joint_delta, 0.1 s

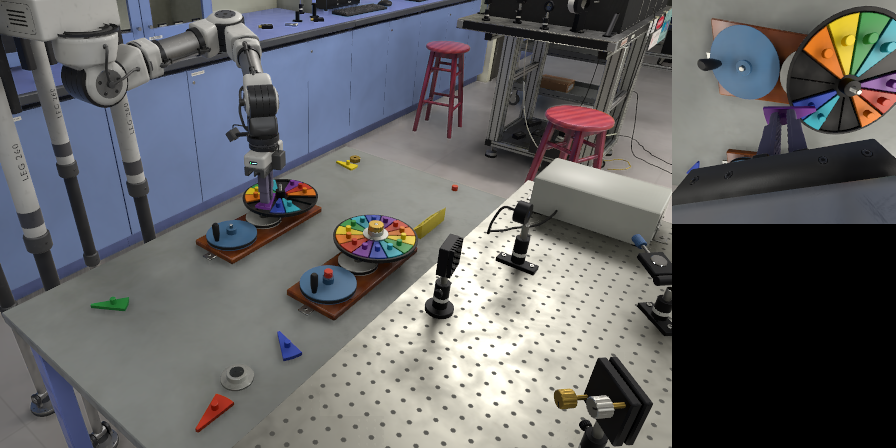R joints -79 99 97 129 -92 -78 121, 602 100 115, 1 0 -100, -17 99 0, 10. Torso joints 636. Base. Camera 1212 -791 693, -37 77 -52, 89 45 2

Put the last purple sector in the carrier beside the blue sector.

R440506498513493499618497 B500500500
